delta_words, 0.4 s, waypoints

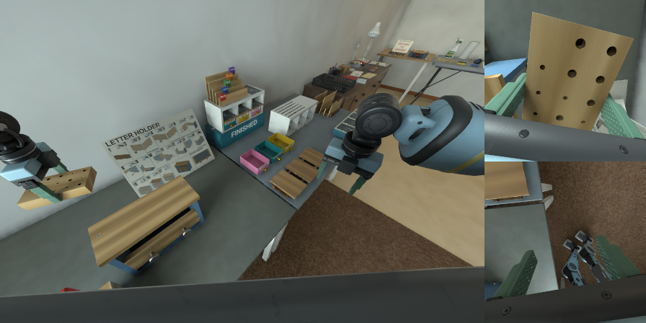R 270 369 291, 1 100 -1, 78 -1 -62, 80. L -544 392 295, -1 100 -1, -40 0 92, 90. Base. Head -3 45. Camera 1424, 0 70 71, 100 0 0

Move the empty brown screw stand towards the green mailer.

R right 0 tipaway 0 L up 1 close 10 B457558530
